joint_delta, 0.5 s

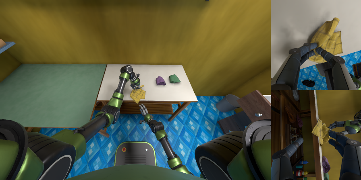R joints -18 -27 108 16 -36 -18, 457 -53 -3, 88 48 -6, 7 0 100, 69, tips 0 -44 146, 12 43 147, -12 43 146. L joints -16 33 74 40 -105 87, 634 -4 74, 14 -4 -99, -46 -89 -3, 0, tips 0 8 145, 12 -5 147, -12 -7 146. Torso joints 562. Base. Head 0 54. Camera 106 -1 778, 58 0 -81, 0 -100 0

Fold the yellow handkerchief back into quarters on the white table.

R500500500500500500501t500500500i500500500m500500500 L505498505504503496500t500490495i500509496m500508496 B500500500
